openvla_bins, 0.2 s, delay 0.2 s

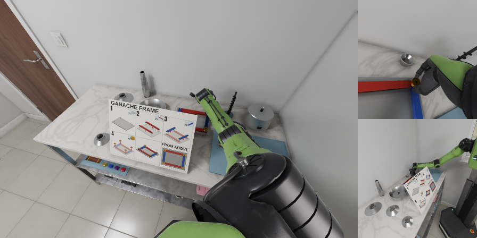R 193 -45 914, 0 67 74, 73 -51 46, 10, tips 11 30 125, 19 66 125, 7 45 70, -10 42 62. Base. Head -38 48. Camera 690, 0 -67 -74

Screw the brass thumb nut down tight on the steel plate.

128 128 128 128 128 128 38 126 114 131 125 141 130 128 128 128 128 128 128 128 128 128 128 128
